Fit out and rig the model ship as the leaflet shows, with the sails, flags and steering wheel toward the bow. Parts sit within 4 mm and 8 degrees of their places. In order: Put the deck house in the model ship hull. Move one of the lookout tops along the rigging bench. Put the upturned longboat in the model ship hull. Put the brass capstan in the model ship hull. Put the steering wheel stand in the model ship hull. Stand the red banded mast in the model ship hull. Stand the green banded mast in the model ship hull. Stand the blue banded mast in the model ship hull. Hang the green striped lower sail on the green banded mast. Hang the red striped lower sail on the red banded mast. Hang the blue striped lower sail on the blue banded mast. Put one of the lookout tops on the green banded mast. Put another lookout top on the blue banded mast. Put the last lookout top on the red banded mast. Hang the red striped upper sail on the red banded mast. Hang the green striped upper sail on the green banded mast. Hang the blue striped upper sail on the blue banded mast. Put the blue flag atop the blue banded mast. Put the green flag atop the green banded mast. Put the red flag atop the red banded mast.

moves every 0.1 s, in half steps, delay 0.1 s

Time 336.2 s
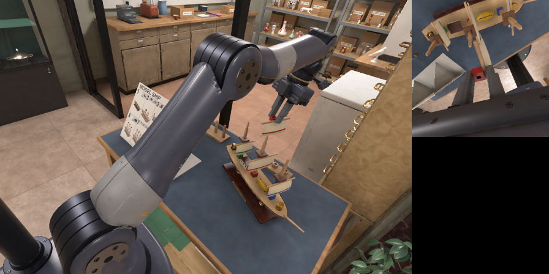C538 R559591395475597493539503408023e511535345

R499550497
R499558497
R499550497
R499534496
R499516496
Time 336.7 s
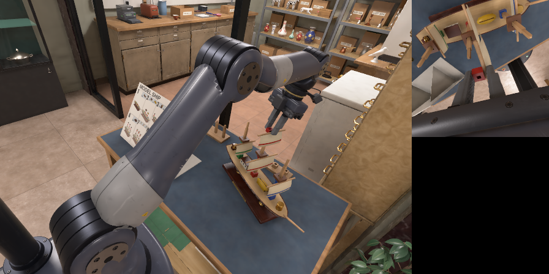C538 R559604395475597493539503408023e512536346

hold
hold
R501502509501498498500
R505506518501498496500
R504508520502500494500
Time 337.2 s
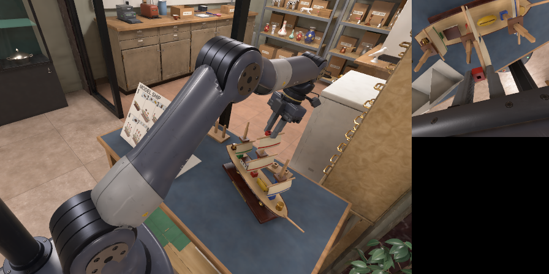C538 R560606396476597493540503408023e512536346

R503508516
R502508507
R499510502
R498510499
R498512499501498498500
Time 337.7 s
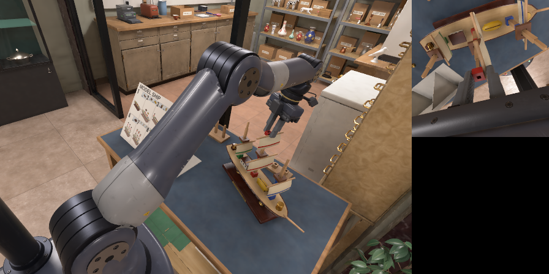C538 R561609400478597493540503408023e512539348

R499514497
R499518497
R501524498
R500530500
R498526499
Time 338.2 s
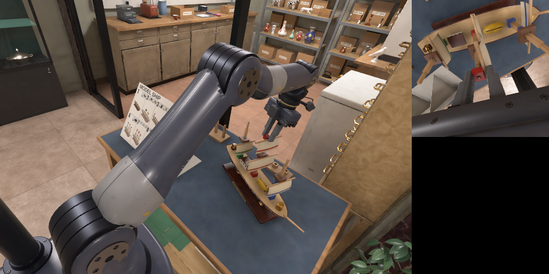C538 R561614400479597493541502409023e513540349

R497518497
hold
hold
hold
R501506498500500500517
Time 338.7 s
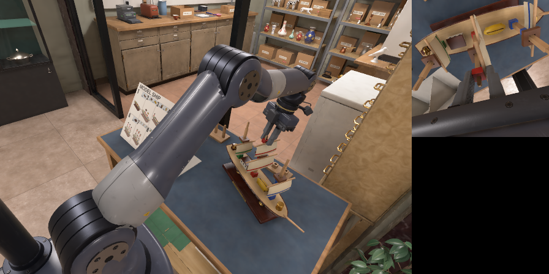C538 R561618400479597493541503409023e513540349

hold
hold
hold
hold
hold
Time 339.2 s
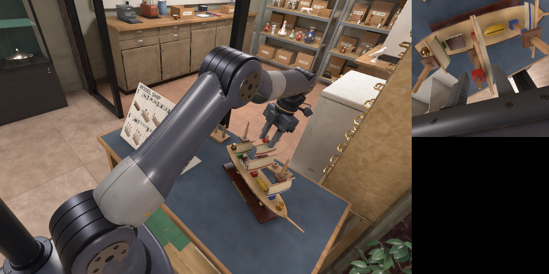C538 R561619400478597493541503409040e513541349

R499488497
R499470497
R500446500
R501426498
R499426497
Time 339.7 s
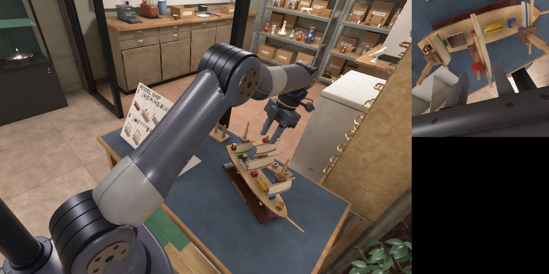C538 R561613400479597493541503409040e513539349

R499442497
R498466499
R499486497
R499496497
hold
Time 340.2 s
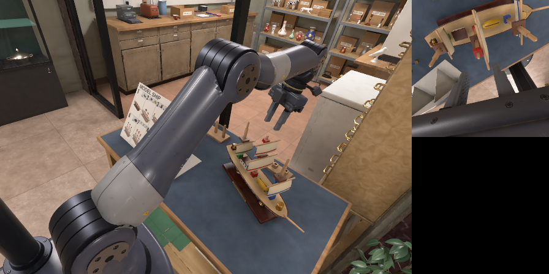C538 R561600400479597493541503409040e511537348

hold
B500502500
B499508500
B497517500
B495527500
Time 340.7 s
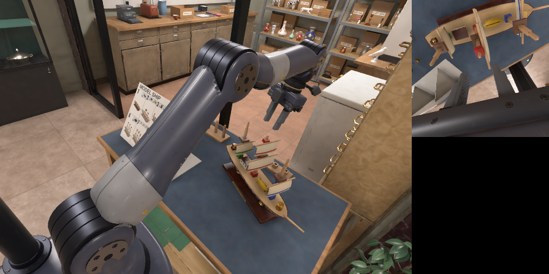C538 R559600401478597494541503409040e510537349

B493535500
B492542500
B491549500
B491555500
B489560500
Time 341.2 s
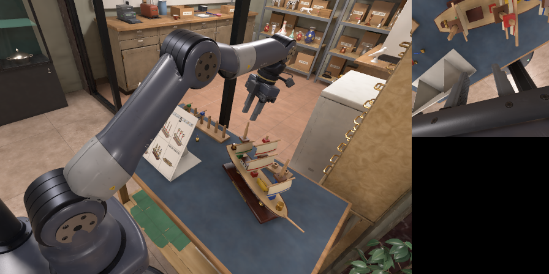C538 R541600414478597494541503409040e494537360

B488564500
B488566500
B488568500
B488568500
B488568499
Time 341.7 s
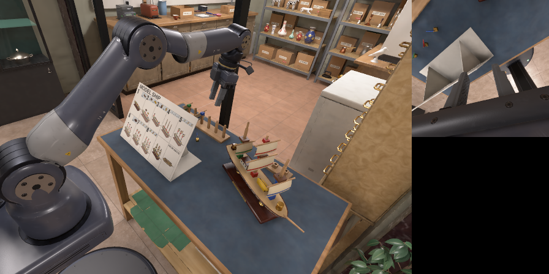C538 R511600435479597493541503409040e464537380

B489565500
B489561500
B490556500
B491551500
B492544500
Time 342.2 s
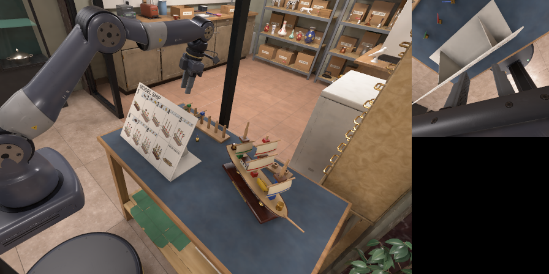C538 R483600454479597493541503409040e436538400

B493537500
B495529500
B497520500
B498511500
B499505499
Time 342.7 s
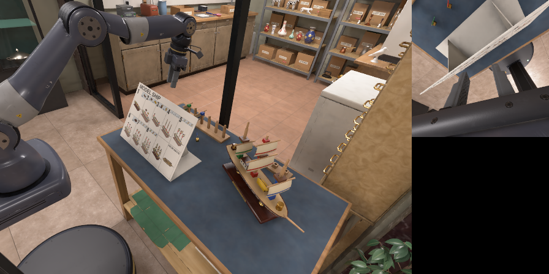C538 R469600464479597493541503409040e420537411

B499505495
B499511488
B498520481
B497527475
B496533470
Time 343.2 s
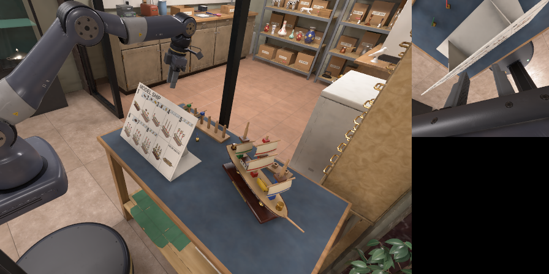C538 R469600462478597494537503407040e418537412

B496539464
B496545458
B496550454
B495554449
B495559444
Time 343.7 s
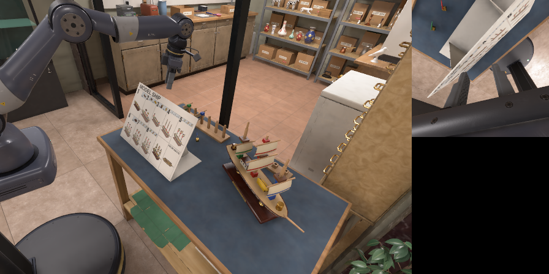C538 R466600460478597498522503403040e409538417

B495562442
B495566439
B495569436
B495570434
B495571433
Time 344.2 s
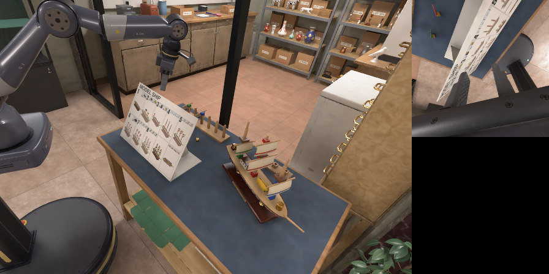C538 R462600456478597503499503400040e397538428

B495572433
B495571434
B495571433
B495569435
B495568437
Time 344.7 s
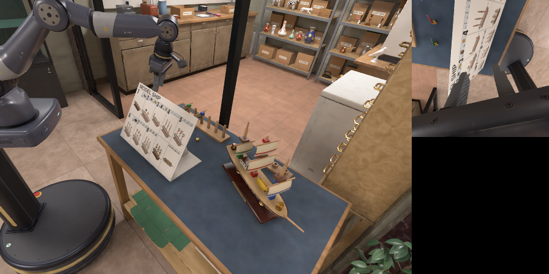C538 R457600453479597508474503404040e387538442

B496565440
B496561443
B495557446
B495551452
B496547456
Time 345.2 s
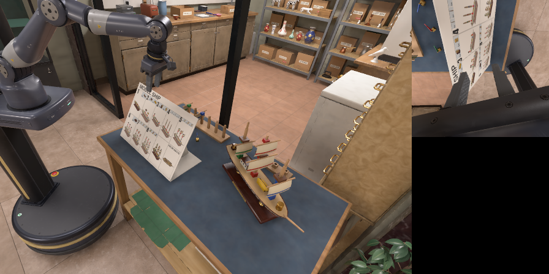C538 R452600452482597513454503411040e381538457

B496541461
B496536466
B497530472
B498523479
B498516485
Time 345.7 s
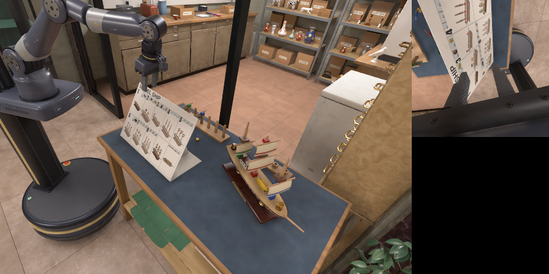C538 R449600452483597515442503418040e379538467

B499509491
hold
hold
hold
hold
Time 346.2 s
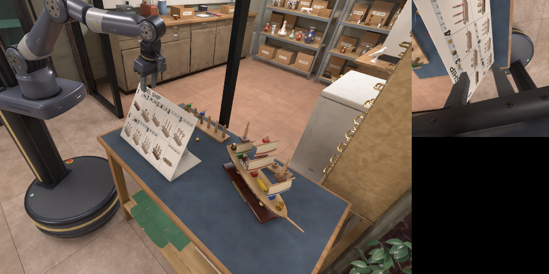C538 R449600451484597515441503420040e379538469

hold
R506498514497500497500
R514498534494502494500
R524510558490504491500
R535524576487504488500
R540538591484504484500
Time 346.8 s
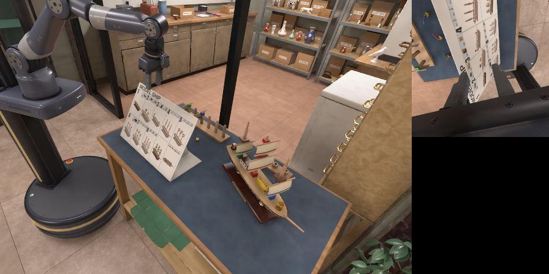C538 R453602461489599510439502421040e379535473

R544546598483504482500
R544548598483504482500
R545552596485506483500
R543556596485506483500
R542558597485504483500
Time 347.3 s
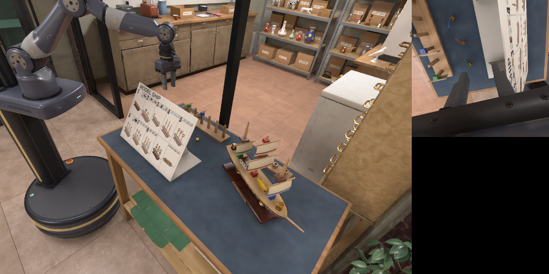C538 R466615487505600495436499423040e381536489

R542558593485504483500
R542560593485504483500
R540562591487504481500
R539566588487504481500
R539570584486504483500
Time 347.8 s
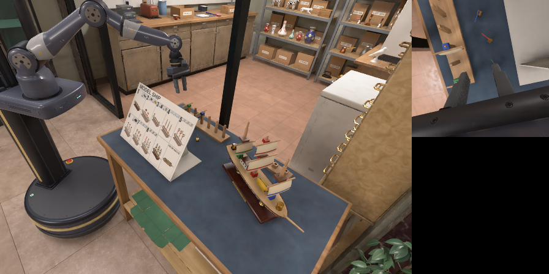C538 R478632513520596480432499426040e388547506

R537572581486504483500
R529570568490504486500
R521566553493502489500
R513554531494500492500
R506538514497500495500
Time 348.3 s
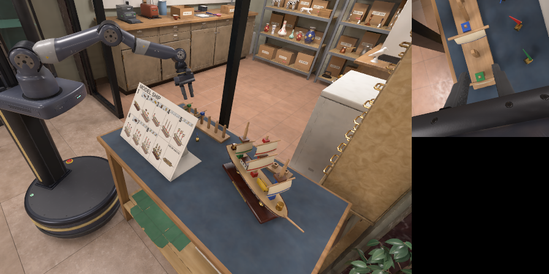C538 R487652532530590470430499428040e394570521

R501518504
hold
hold
hold
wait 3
R497496497
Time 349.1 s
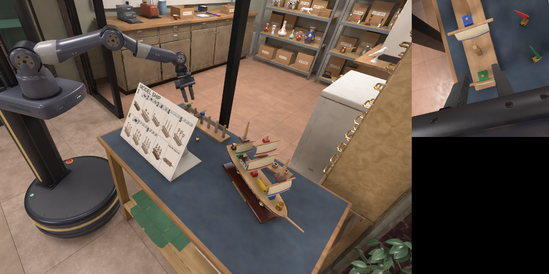C538 R487656533531590469430500429040e395575523

hold
hold
hold
R500510500
R500524500500498500500
R498534499
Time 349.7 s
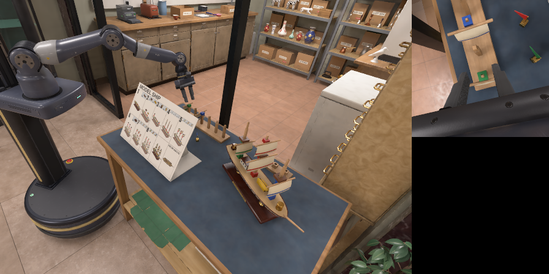C538 R488656533532590469430500429040e395576523

R498534499
R498526499
R497516497
R497506497
hold
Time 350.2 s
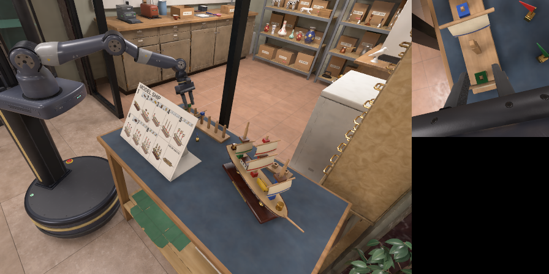C538 R488664533532590469431500428040e396581523

R498498499
R498498499500500500460
hold
hold
hold
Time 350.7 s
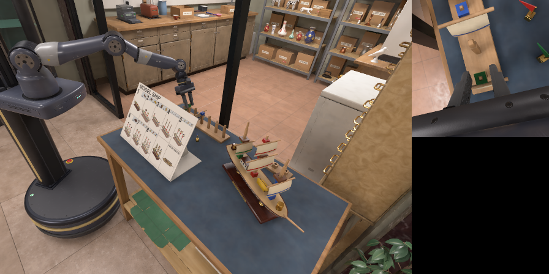C538 R488665533531590469431500428028e396582523

hold
hold
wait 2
R498478499
R496460499
R490452497
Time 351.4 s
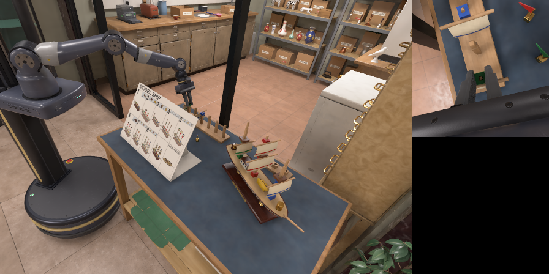C538 R488662533532590469431500428017e396580523

R482458496
R464464493
R445472489
R423476484
R405476480
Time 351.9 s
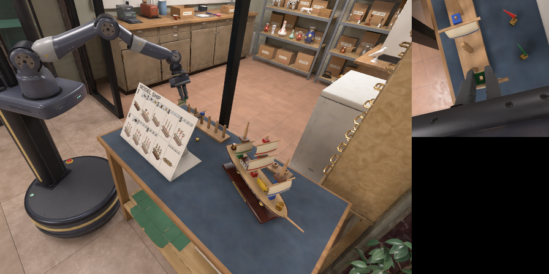C538 R478653531532590470431500428017e391564522

R392478476
R383480473
R378484474
R376486473
R374490473
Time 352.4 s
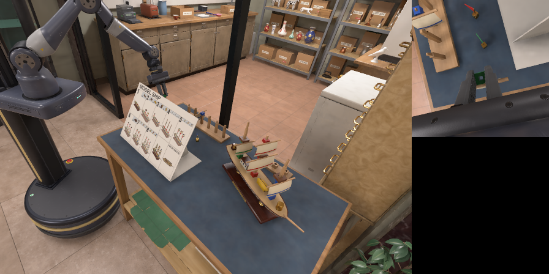C538 R448648525532590470431501428017e377538519

R376492473
R374494475
R376496473
R388502475
R404508478
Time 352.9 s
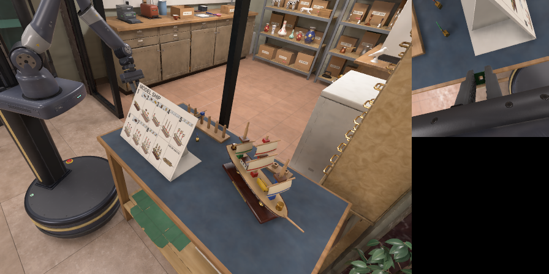C538 R415647518532590470431500428017e361522517

R431514485
R457516490
R481510494
hold
hold
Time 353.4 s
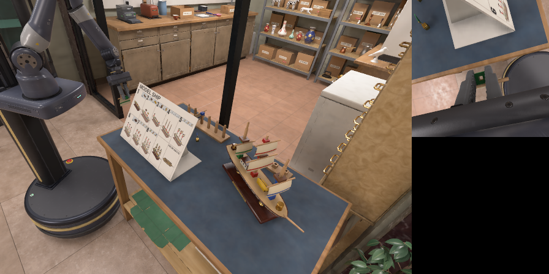C538 R402650515531590470431500428017e357519517

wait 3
R500500500
R500502500501500498500
R499500497
hold
hold
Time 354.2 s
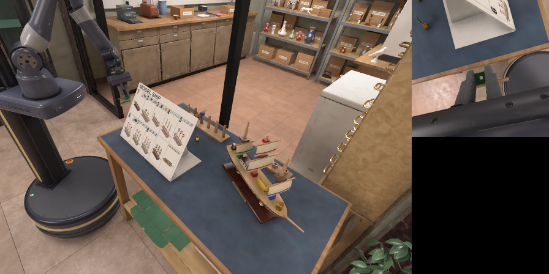C538 R402650515532590470431500428017e357520518

B500499501
B500496507
B500489520
B500481535
B500473547
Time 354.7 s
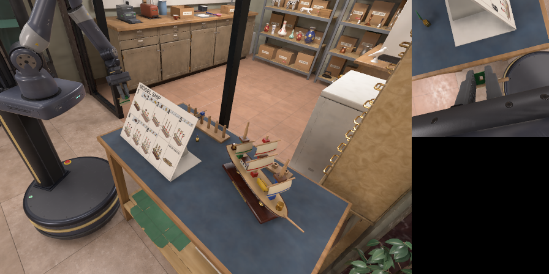C538 R400650516533590471434500425017e356519517

B501468557
B501463566
B501461571
B502459574
B502461572
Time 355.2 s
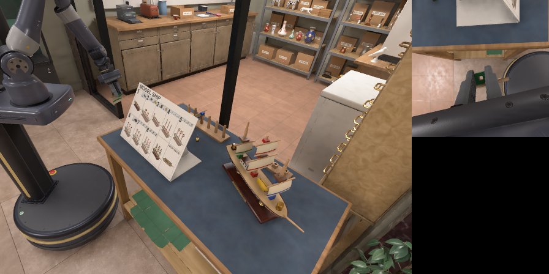C538 R389650521539590480453500412017e346519512

B501462568
R500500500 B501467560
B501472551
B500479539
B500486525
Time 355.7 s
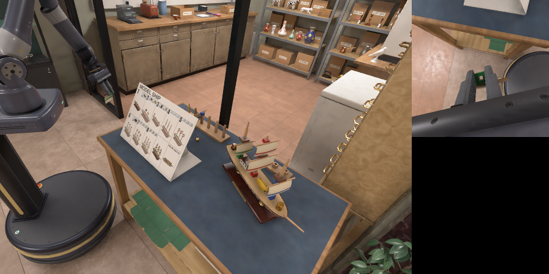C538 R378650524543590489475500403017e337520505

B500493512
B501496504
B502492504
B503484508
R502498494500500500500 B505476512
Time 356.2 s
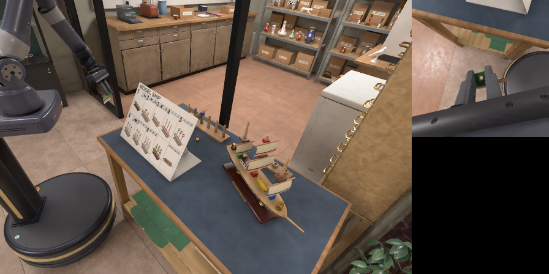C538 R376650523543590491479500402017e336520502

B506469515
B508463518
B509457522
B511452525
B512446528
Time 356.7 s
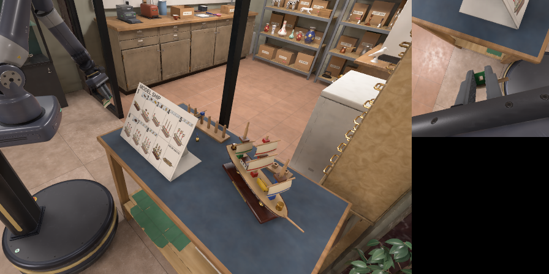C538 R381650511544590494485500401017e342519489

B513442529
B514438532
B515436533
B515434534
B516432535
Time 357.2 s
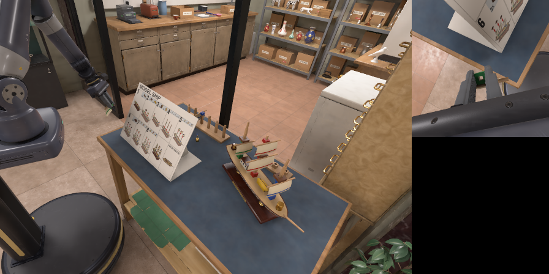C538 R391650491544590499497500400017e354519465

B516430536
B516430536
B516431536
B516432535
B515434534
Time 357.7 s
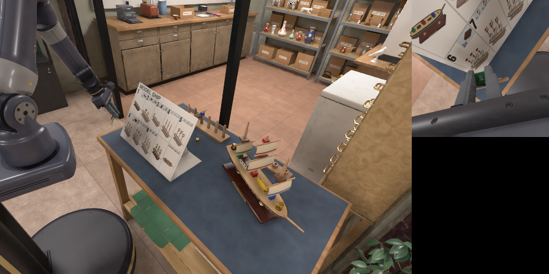C538 R405650470544590505511500401017e372520440

B514437532
R498500499 B514440531
B513444529
B512448527
B510453524
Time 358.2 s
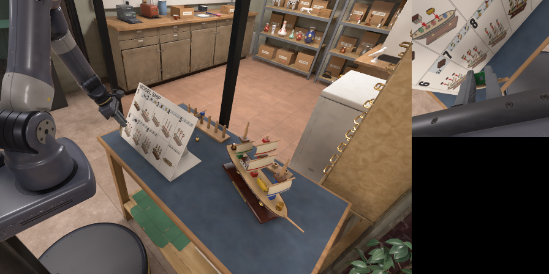C538 R419650454543590510522500403017e390520419

B509459521
B507465518
B506472515
B504479511
B503486507
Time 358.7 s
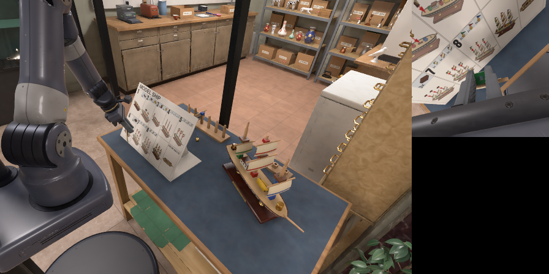C538 R428650445542590513529500404017e403520407

B502493504
hold
hold
hold
hold
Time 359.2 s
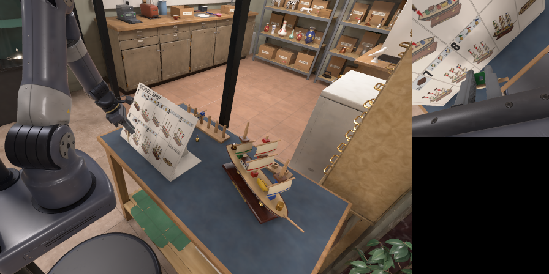C538 R429650444542590513530500405017e406520406

R504478495504504501500
R507456490507512504500
R519438481516530509500
R528434471523546514500
R536438467528556517500
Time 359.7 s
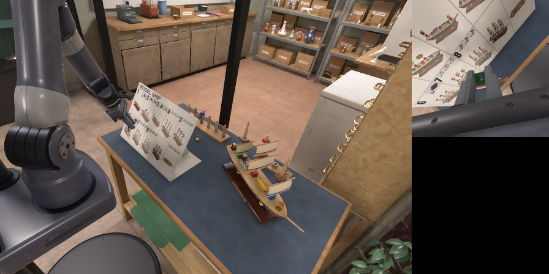C538 R432640441540591515515510402017e407514397

R540446467529562520500
R543454465529564520500
R544460468529564522500
R545464470527564521500
R547466471526564523500
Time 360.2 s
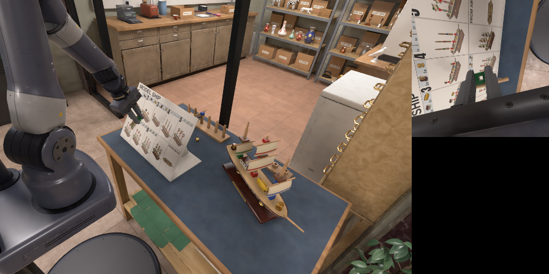C538 R443627433531593519455533417017e412506375

R546468473524564522500
R550470474524566524500
R552474475522566524500
R553476477519564525500
R553476479519564525500
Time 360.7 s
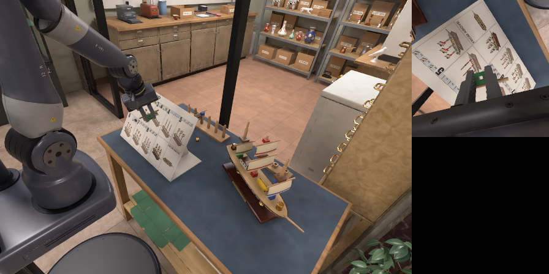C538 R456620426523594523410530468017e413503363

R557478480519566525500
R557480480517566526500
R558480483514564528500
R559482485514564528500
R561484488514566528500
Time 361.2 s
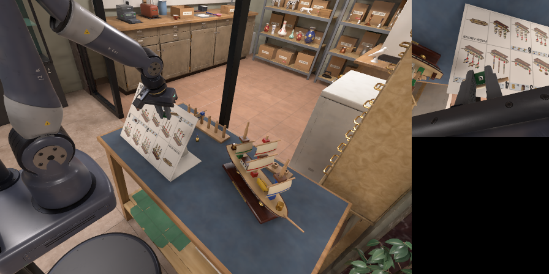C538 R471614421514595527405505531017e416504362

R562484488512566529500
R564484489509564530500
R566486491509566530500
R568488492509566530500
R567488494507566532500
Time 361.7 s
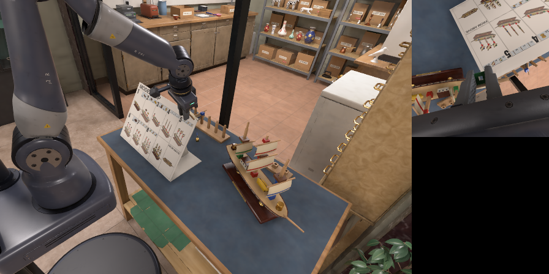C538 R488610419505595531444477580017e426506365

R569490495505566531500
R570490497505564531500
R571492500502564532500
R573494500502564534500
R575494503502566534500
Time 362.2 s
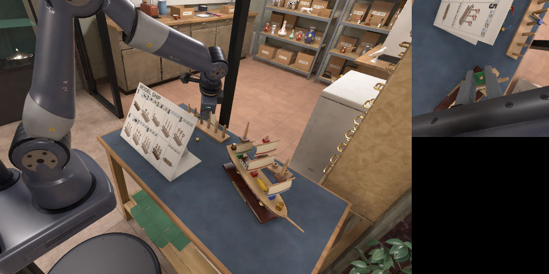C538 R508607418496594534509466594017e441511368

R577496503500566534500
R578498506497564535500
R580502506497564535500
R577506508495564534500
R573510508494558532500
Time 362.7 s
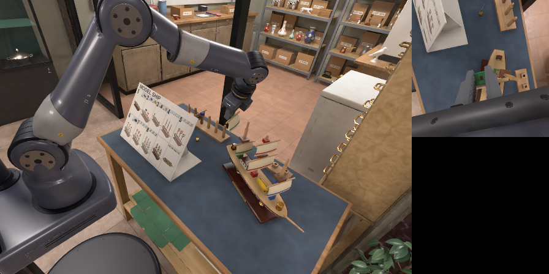C538 R529606420487592538570481569017e461523372

R566516510495550530500
R548522507496538520500
R529524503498524512500
R510514501
R503504499499502502500
